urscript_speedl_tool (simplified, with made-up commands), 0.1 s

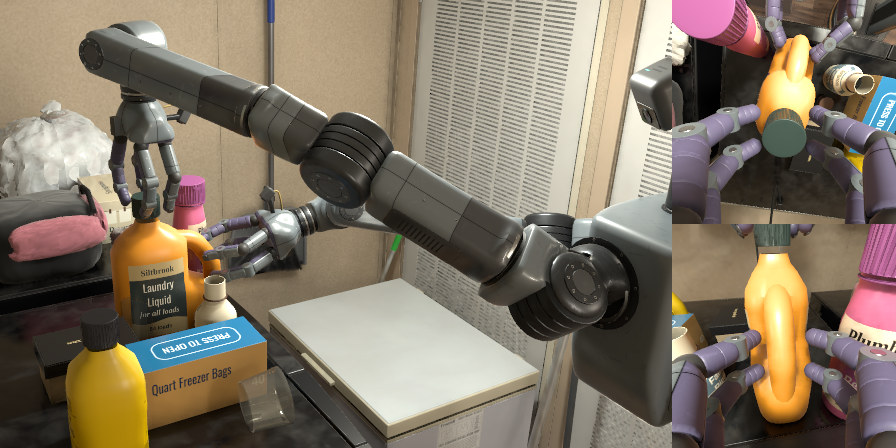R -219 575 1271, -89 26 -37, -38 0 92, 48, tips 22 -34 176, 22 34 176, -22 34 176, -22 -34 176. L -319 444 1217, 0 100 0, 66 0 -75, 53, tips 22 37 176, 22 -36 176, -22 -37 176, -22 36 176. Camera 2014, 1 37 93, 100 -3 0

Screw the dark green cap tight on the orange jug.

right: speedl(in_tool([0.009, 0.007, -0.023, 0.00, 0.00, 0.00]), a=5)
right: rq_move(173)
right: set_thumb([0.000, 0.000, 0.000])
right: set_index([0.000, 0.000, 0.000])
right: set_middle([0.000, 0.000, 0.000])
right: set_ring([0.000, 0.000, 0.000])
left: speedl(in_tool([0.012, 0.004, -0.004, 0.00, 0.00, 0.00]), a=5)
left: rq_move(165)
left: set_thumb([0.000, 0.000, 0.000])
left: set_index([0.000, 0.000, 0.000])
left: set_middle([0.000, 0.000, 0.000])
left: set_ring([0.000, 0.000, 0.000])
